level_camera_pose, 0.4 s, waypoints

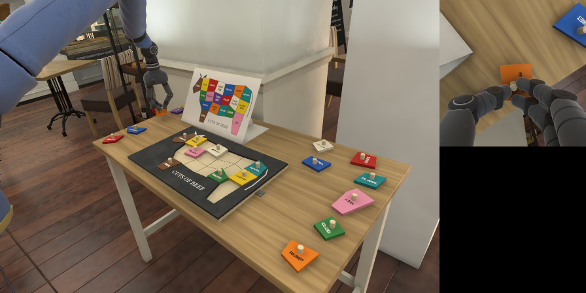R -332 458 1263, 1 100 0, -100 1 -7, 2, tips 0 -13 177, 15 14 179, -15 8 177. Base. Camera 529, -5 49 87, 100 10 0
R417615566501600500400501493002t500500500i500500500m500500500 B500500500

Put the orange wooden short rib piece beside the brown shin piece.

R432609530499600499402499479000t500504498i500494498
